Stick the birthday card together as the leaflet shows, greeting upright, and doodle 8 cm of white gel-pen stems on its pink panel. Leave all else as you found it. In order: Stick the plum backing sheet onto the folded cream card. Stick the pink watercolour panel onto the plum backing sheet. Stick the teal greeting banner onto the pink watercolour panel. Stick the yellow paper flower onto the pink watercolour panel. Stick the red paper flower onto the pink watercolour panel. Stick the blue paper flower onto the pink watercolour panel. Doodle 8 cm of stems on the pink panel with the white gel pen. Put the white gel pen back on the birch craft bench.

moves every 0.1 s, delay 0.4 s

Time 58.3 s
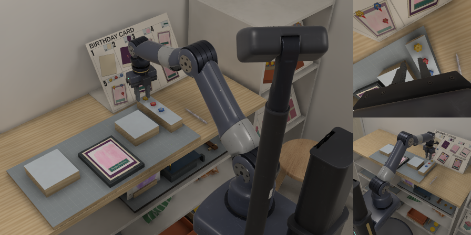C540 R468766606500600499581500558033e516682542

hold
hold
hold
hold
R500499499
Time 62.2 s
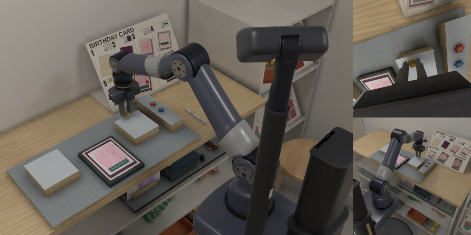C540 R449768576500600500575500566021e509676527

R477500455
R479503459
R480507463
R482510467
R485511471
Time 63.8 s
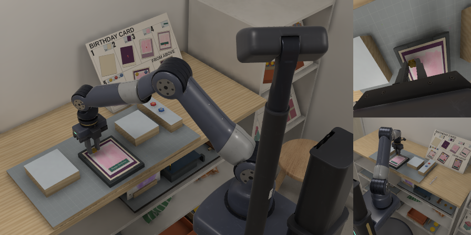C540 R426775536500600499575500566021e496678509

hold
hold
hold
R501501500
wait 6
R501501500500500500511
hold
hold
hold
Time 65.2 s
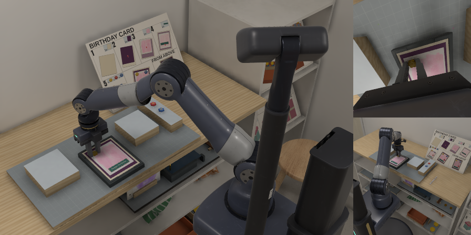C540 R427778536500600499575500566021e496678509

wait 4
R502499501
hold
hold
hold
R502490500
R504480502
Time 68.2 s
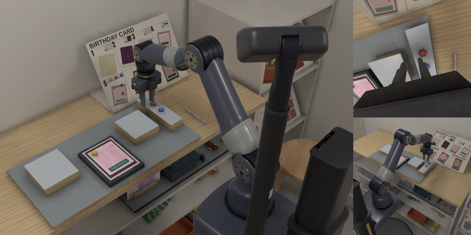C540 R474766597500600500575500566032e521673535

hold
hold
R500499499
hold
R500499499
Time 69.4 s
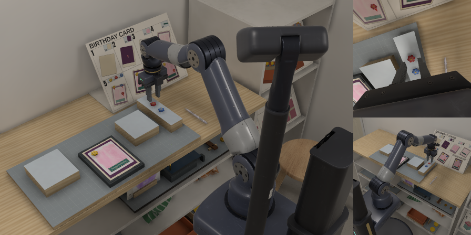C540 R478766602500600500575500566032e522675538

R501504499
R501501499
hold
R501499499500500500492
hold
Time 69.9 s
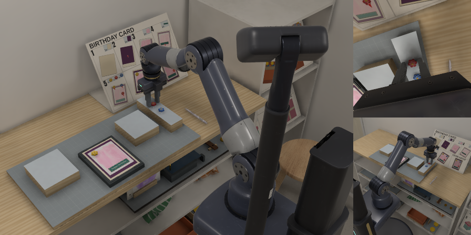C540 R477773602500600500575500566032e521677540

R501499500500500500492
R501499500500500500492
hold
R500499499
hold
R501499499500500500492
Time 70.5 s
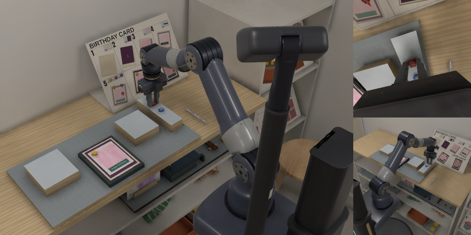C540 R477773602500600500575500566022e521677540

hold
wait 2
R499490496
R496482489
R491485473
R486495459
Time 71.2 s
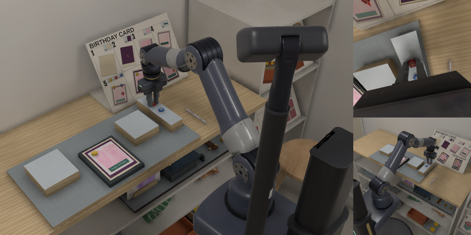C540 R477773602500600500575500566021e521677540

R483499452
R482499451
R483499451
R483499451
R483499451
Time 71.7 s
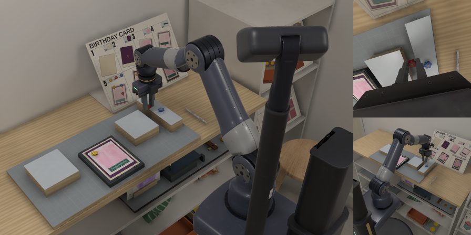C540 R471769586500600500575500566021e520670529

R483500452
R483500452
R483500452
R484503457
R486507461
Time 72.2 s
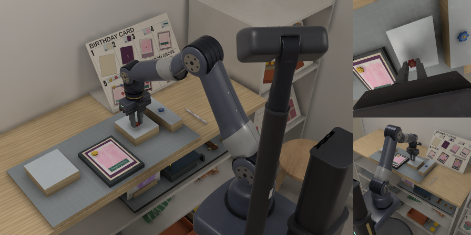C540 R461769560501600500575499566021e518664516

R488510464
R490511469
R494507482
hold
R501500500
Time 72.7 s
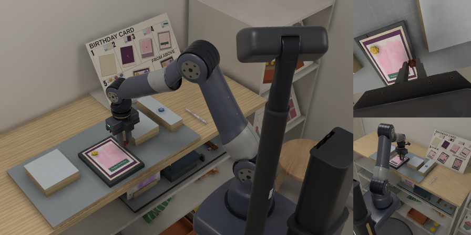C540 R453771537501600500575499566021e514663507

hold
hold
hold
hold
R502499501
hold
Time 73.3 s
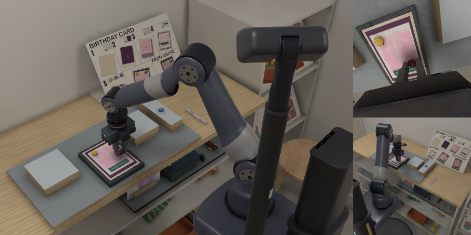C540 R451774532501600500575500566021e512663505

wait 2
R501506501
R501511501
R501511501
R501507500
hold
R501501500
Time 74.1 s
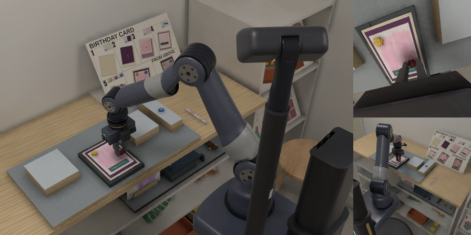C540 R451775533501600500575500566021e511664506

hold
hold
hold
R501501500500500501511
hold
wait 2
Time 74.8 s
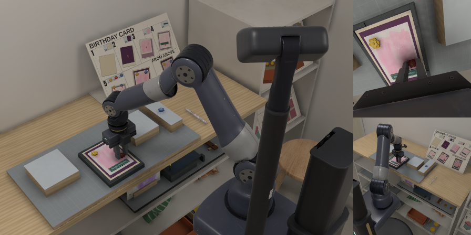C540 R451778533500600500575500566021e510665506

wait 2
R501490500
R503480503
R512475518
R521477534
R526483543
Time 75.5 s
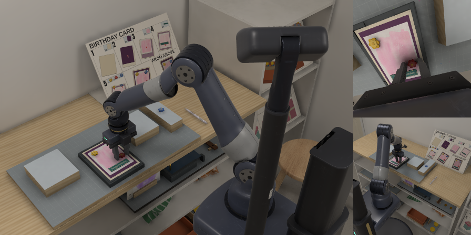C540 R451777533500600500575500566032e511664506

R527489545
R527494546
R528497547
R528499546
R528500546
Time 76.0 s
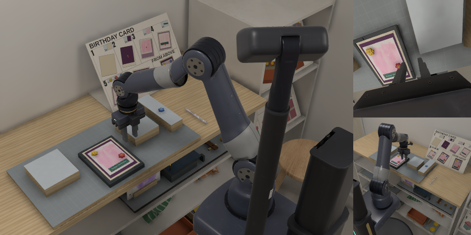C540 R460767548499600500575501566032e518661509

R528500547
R528499546
R528499547
R526499543
R517500527
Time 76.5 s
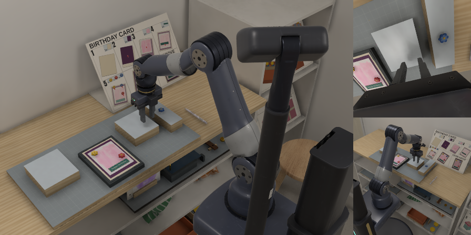C540 R475766573499600499575501566032e524662520

hold
hold
hold
hold
hold
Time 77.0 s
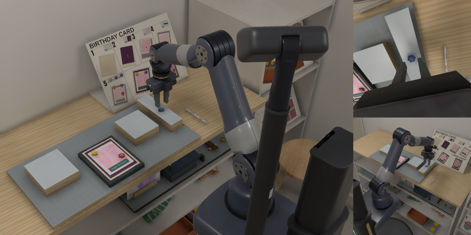C540 R486766593499600499575501566032e528667531

hold
R500499499
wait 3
R500510499500501499500
R499520499
R499519499
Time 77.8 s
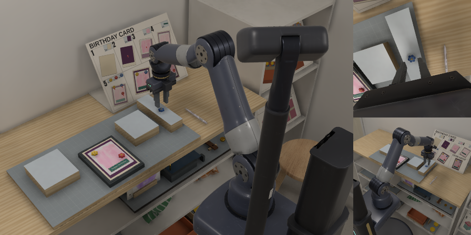C540 R486766593499600500575501566032e528667531

R500511500
hold
R501500500
R501499499501500500492
hold
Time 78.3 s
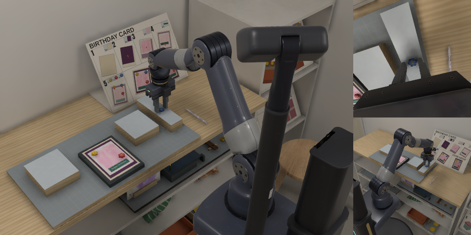C540 R485773592500600500576500565032e526669533

R501499500500500500492
R501499500
R501499500500500500492
hold
R500500499500500500492
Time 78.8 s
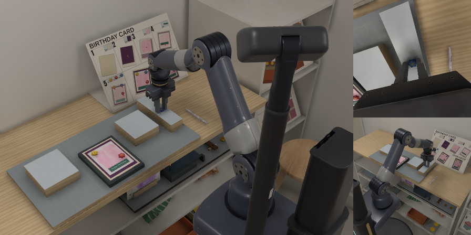C540 R486773592500600500576499565022e526669533

hold
hold
R501499500
hold
hold
hold
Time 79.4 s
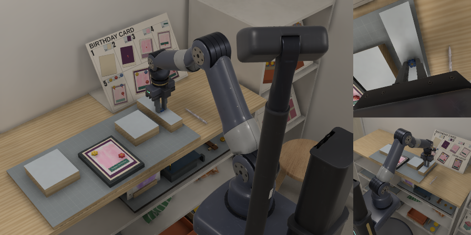C540 R485773592501600500576499565021e526670533

hold
R502499500
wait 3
R497490496
R491482490
R479486478
R469496468
R464499463
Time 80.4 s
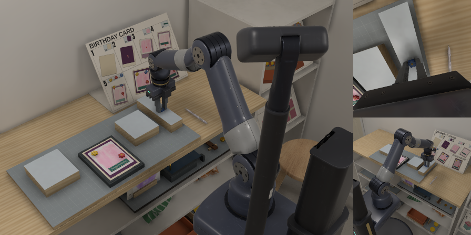C540 R486773592501600500576499565021e526669533

R463499462
R463500462
R463500462
R463500462
R464500463
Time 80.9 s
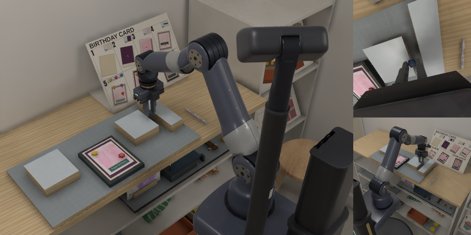C540 R471769578501600501576499565021e520667524

R467503467
R471507470
R473510472
R477511476
R487508486
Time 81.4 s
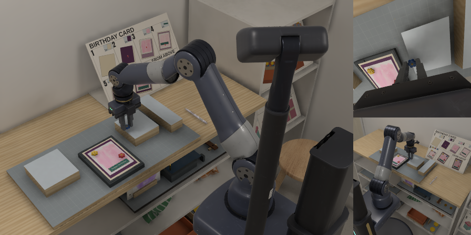C540 R451769558501600501576499565021e510669516

hold
R501499500
R502499500500500501500
R501499500
hold
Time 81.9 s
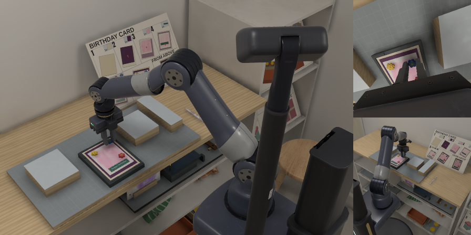C540 R439774547501600500576499565021e503672513

R501500500
R502505500
R502510501
R501510501
R501506500
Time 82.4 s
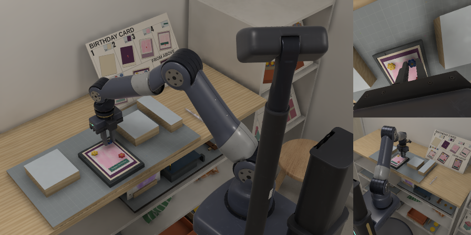C540 R439774547500600500576500565021e504672513

R501502499
hold
R501501500
hold
hold
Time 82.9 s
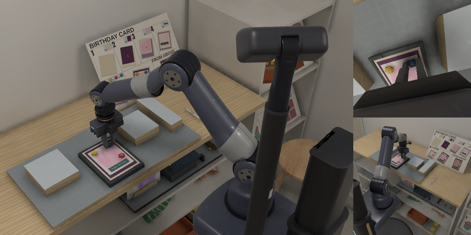C540 R439778547500600500576500565021e502673514

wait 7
R501501500500500500511
hold
hold
hold
hold
hold
R501490499
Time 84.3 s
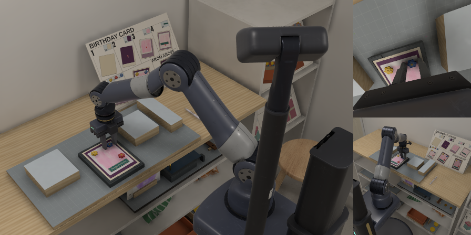C540 R439778547500600500576499565032e502674514

R504481502500500500496
R518477513501500501500
R534479525
R543485531501500501500
R543493532502500502500
R544498532
R544500533502500501500
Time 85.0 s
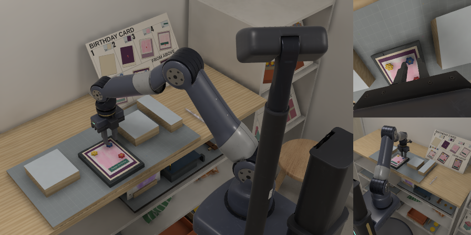C540 R444771551500600501576499565028e509668514

R544502533502499501500
R545502533502499501500
R544502532502500501500
R544502532502500501500
R544502532502500501500
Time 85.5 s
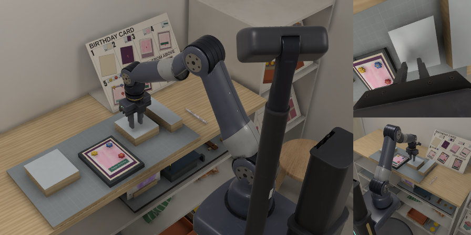C540 R467769568497600504576500565028e523663519

R544502532502500501500
R544502533502500502500
R544503533502500502500
R544502533502500501500
R541502530502500501500
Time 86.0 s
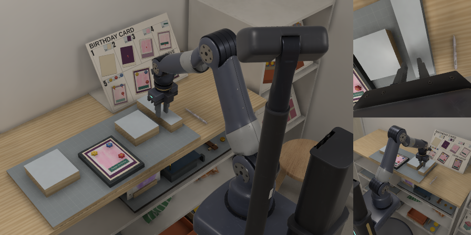C540 R491770586494600507575500566028e533662525

R526501518
R509500506
hold
hold
hold
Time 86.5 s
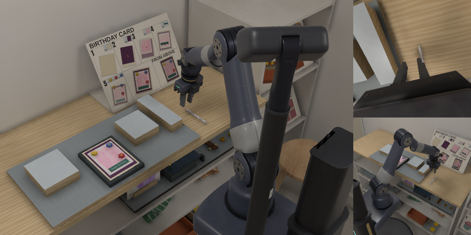C540 R513772603490599510575501566028e542663533

hold
R499499499
hold
hold
R500500499
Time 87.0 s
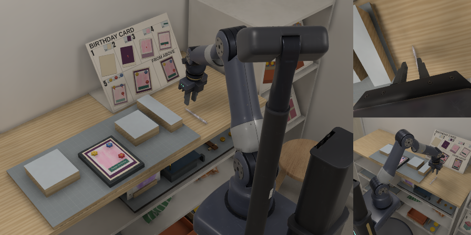C540 R514772603491599510575500566028e542664533

hold
R501501499
R503511500
R505522502501501500500
R506527503
R506526502
R504519501
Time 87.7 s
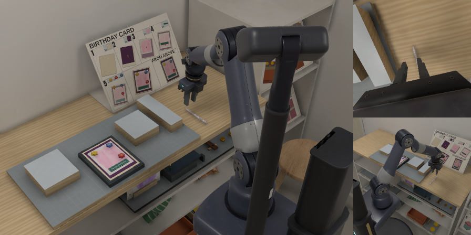C540 R514772603491599510575500566028e542664533

R502512500
R501508499
R501506500
R501503500
hold
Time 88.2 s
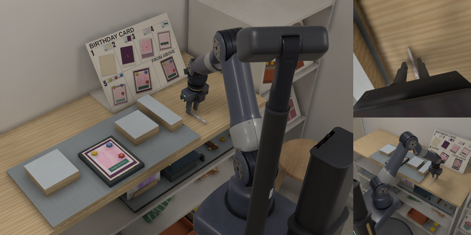C540 R516785604491599511576500565028e541668539

R500500499
R500500499500500500472
hold
hold
hold
hold
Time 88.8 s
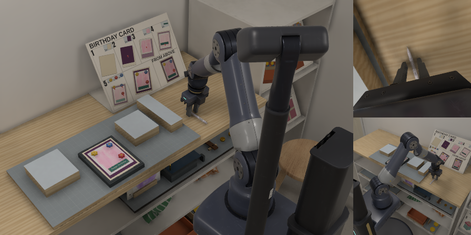C540 R516787604491599511576500565028e541670541

hold
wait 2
R499486498499501499500
R497473495496503499500
R493465490492507498500
R489465485488510497500
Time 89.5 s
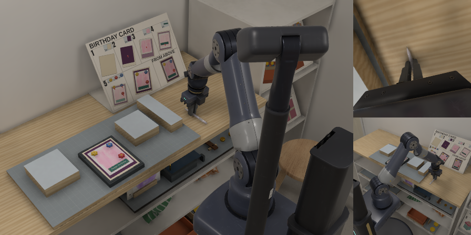C540 R516787604491599511576500565008e541670541

R484468481486511497500
R480474477485511498500
R474482470485511498500
R468489464486511497500
R464494459486510497500
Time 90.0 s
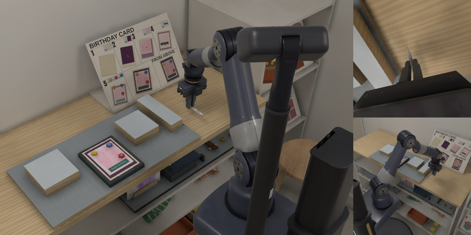C540 R513772599495600498583505556008e540666535

R463496458486510498500
R463497457486511498500
R463497457486511498500
R463497457486510498500
R462496458486510498500
